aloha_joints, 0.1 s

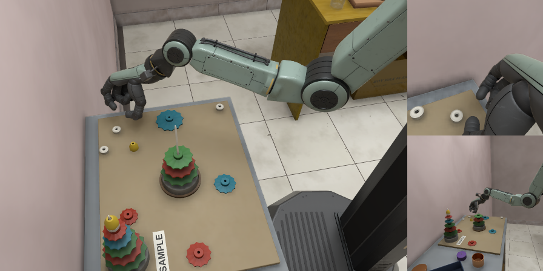R joints 17 18 83 10 -58 25, 729 -117 56, 25 36 -90, 82 -57 0, 18, tips 22 30 128, 23 83 130, 8 52 89, -14 48 79. Torso joints 757. Camera 519 529 782, -1 -62 -79, -100 2 0
[0.293, 0.309, 1.452, 0.180, -1.009, 0.433, 0.16, 0.022, 0.030, 0.128, 0.023, 0.083, 0.130, 0.008, 0.052, 0.089, -0.014, 0.048, 0.079, 0.757]

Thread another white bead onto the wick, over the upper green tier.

[0.280, 0.311, 1.433, 0.169, -0.989, 0.445, 0.17, 0.022, 0.030, 0.128, 0.022, 0.083, 0.130, 0.008, 0.052, 0.089, -0.014, 0.048, 0.079, 0.757]
